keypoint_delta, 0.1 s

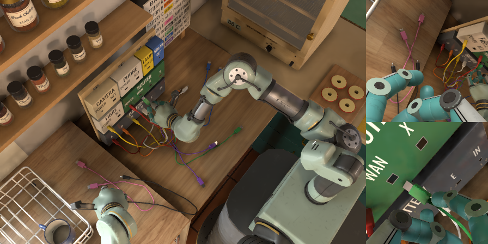R -93 1205 677, -57 48 67, 52 84 -16, 23, tips 0 28 102, 13 8 147, -13 8 146. L -198 1035 290, -28 77 58, -34 -64 69, 21, tips 0 -28 100, 12 -7 146, -11 -7 146. Base. Camera 1333, 2 89 45, 100 -2 0

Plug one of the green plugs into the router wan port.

R496507504498494501502502500t500500500i500500500m500500500 L500500500501503497498497503t500500500i501499499m500500500 B500500500
